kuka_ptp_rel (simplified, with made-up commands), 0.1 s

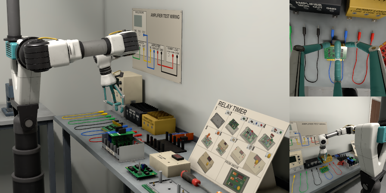R joints 96 1 -105 84 -97 76 21, 502 157 103, 24 -2 -97, -44 -89 -9, 49, tips 0 -31 200, 27 16 200, 27 -16 165. Torso joints 422. Base. Camera -433 -2036 676, 44 87 -21, 89 -45 0

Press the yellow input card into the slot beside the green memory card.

PTP_REL {A1 -0.62, A2 -0.21, A3 -0.43, A4 -0.34, A5 -0.51, A6 -0.48, A7 0.14}
GRIP(48.8)
